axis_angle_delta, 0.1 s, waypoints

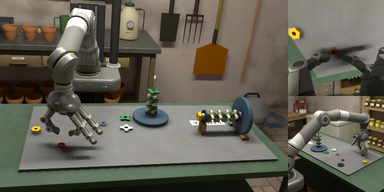R 747 -89 64, 0 0 -100, 31 95 0, 33, tips 0 -30 158, 30 125 157, 0 27 160, -30 120 161. Base. Camera 1807 -28 713, -89 19 -41, 16 98 9

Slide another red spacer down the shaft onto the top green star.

position: 0.3 -1.1 -0.2; rotation: -0.59 -0.62 -0.52 0.3; gripper: 3.4; thumb: 0.0 0.1 -0.1; index: 0.0 0.0 -0.1; middle: 0.0 0.0 0.0; ring: 0.0 0.5 -0.4
base: 0.0 0.0 0.0
